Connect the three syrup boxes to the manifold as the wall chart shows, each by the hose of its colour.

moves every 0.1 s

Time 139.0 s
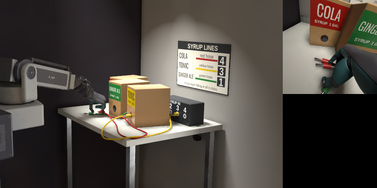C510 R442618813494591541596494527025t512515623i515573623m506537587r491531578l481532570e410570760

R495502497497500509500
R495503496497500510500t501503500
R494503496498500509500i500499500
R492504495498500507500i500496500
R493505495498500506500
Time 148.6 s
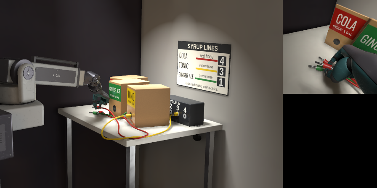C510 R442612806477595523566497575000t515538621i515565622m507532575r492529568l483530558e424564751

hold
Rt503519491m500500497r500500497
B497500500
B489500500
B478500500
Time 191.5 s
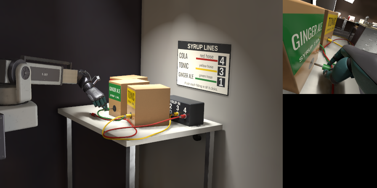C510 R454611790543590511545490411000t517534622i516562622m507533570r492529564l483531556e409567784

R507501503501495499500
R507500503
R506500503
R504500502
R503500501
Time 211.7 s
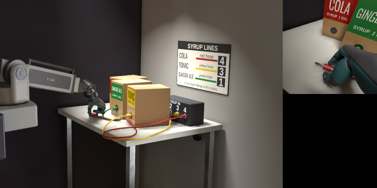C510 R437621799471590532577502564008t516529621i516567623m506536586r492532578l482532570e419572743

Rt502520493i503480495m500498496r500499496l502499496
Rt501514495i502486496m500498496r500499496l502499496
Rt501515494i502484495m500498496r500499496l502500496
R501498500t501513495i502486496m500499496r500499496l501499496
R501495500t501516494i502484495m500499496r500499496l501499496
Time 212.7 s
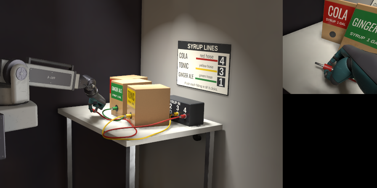C510 R437615799471590532577503564000t515534620i516563622m507532574r492528567l483530558e419566743

R501493500i501492498
Rt501508498i501491498m500501498r500500497
hold
hold
R501497503500502500500
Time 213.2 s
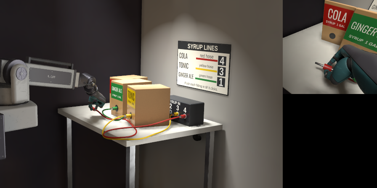C510 R437613799471590532577503564000t515534621i516563622m507533571r492529564l483531557e419565743

R501493507500504500500
R500488514500507500500
R499485520500511500500
R498485525500514500500t501511497i502489498m500500499
R497485529500516500500t501513496i502487497
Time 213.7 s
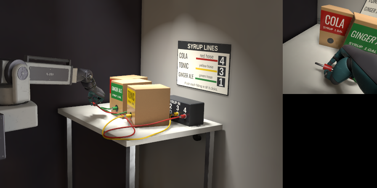C510 R437607808476590536587503550000t515535621i516563622m507533570r492529564l483531556e414560752

R495489531500518499500t502515495i503484496
R494494532500518498500t503518493i503483495
R494498532500517498500t504521491i503482494
R494500531500517499500i502481494
R496502529500518499500i501480493
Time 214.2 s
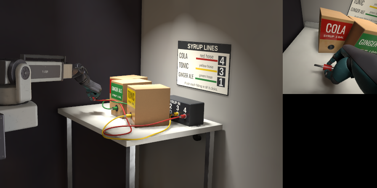C510 R434603826491591542598501519000t514536621i518562622m507533570r492529564l483531556e403557773

R499502524500517499500
R503501516500517498500
R507500508499518498500
R512499502499518499500
R514498499499517499500
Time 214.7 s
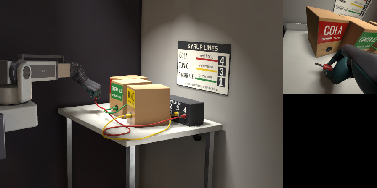C510 R437603833508591541599499485000t515535621i516562622m507533570r492529564l483531556e399558789

R515499497499517499500
R515500497499517499500
R515501497499518499500
R515501497498518499500
R515503498498517499500
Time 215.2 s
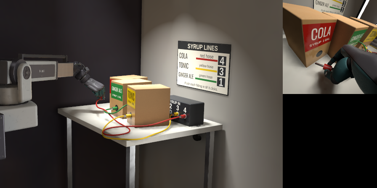C510 R445603831522591535588496453000t515535621i516562622m507533570r492529564l483531556e401559800

R515505498498517499500
R514508498499517499500t504517493i503483495
R514510498499517499500t503515494i502486496
R513512498498516499500t502508497i501493498l501500500
R511512498498514500500
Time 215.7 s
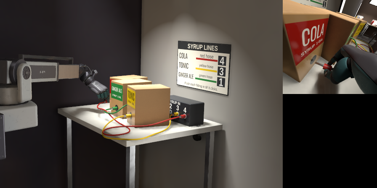C510 R452607830532591525571494430000t516535621i516563622m507533570r492529564l483531556e407564812

R508509498499510500500t501508497i501492498
R506506499500506500500
hold
hold
hold
R502501500
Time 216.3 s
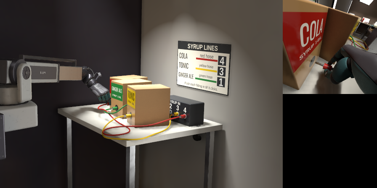C510 R455611829536591520561493421000t516535621i516564622m507533570r492529564l483531556e410566815

R503501501
R505501502
R506501503500499500500
R505500503
R505500503
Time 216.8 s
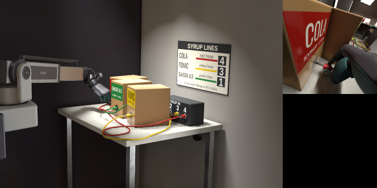C510 R457612831535591520562493422000t516535621i516564622m507533570r492529564l483531556e412567817

R504500503
R503500502
hold
hold
hold
R502499500t501510497i502489498l500500501
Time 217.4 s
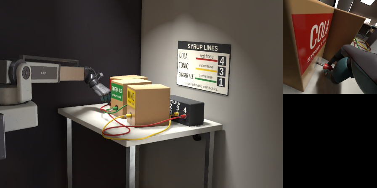C510 R458612832535591520562493422000t516535621i516564622m507533570r492529564l483531556e413567817

R503499501i502488497
R505499503t501511496
R506500505
R506500505i501489498
R506500504t503513495i502485497
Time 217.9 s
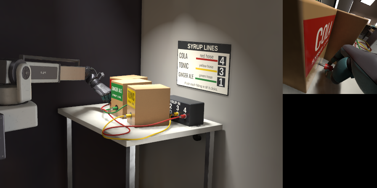C510 R460611833535591520562493422000t513536620i515564622m507533570r492529564l483531556e415567819

Rt504515494i503481495
Rt505518492i504479494
R502500501500500500500t506521491i504477493
Rt506523489i504474491
Rt506524488i504472490
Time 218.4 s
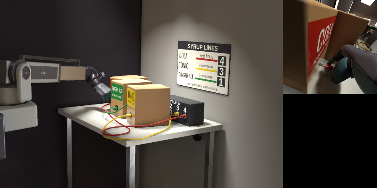C510 R460611833535592519562493422000t514536620i517563622m507533570r492529564l483531556e415567820

Ri504473490
R502500502
R502499502
R502499502
hold
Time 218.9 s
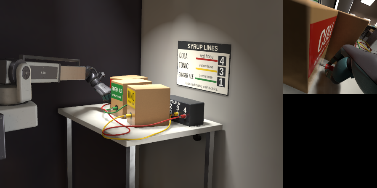C510 R460611834535592519562493422000t513537620i515563622m507533570r492529564l483531556e415566820

hold
hold
R503501501
R503502501
R503503501
R503503500
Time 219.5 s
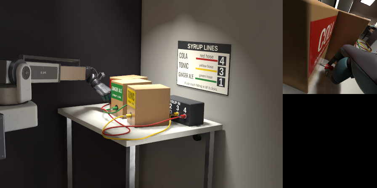C510 R460611834535592519562493422000t513537620i515563622m507533570r492529564l483531556e415567820

R504503500
hold
hold
R503502501t508524488
R502500502
R502499503
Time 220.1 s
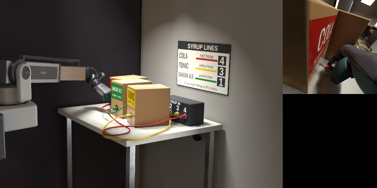C510 R460611834535591519562493422000t514537620i516563622m507533570r492529564l483531556e415567820

R502498503
R502498503
R501498502
hold
hold
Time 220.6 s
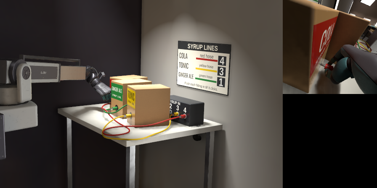C510 R460611834535592519562493422000t515537620i516563622m507533570r492529564l483531556e415566821

R499499499t505518492i504479494
R497499497500499500500t502506498i501493499r500500499
R495499494500498500500t499500500i499500500r500500499
R493499491500497501500t499499500i499500500r499500500
R492499491t498500499i499501500r499500500
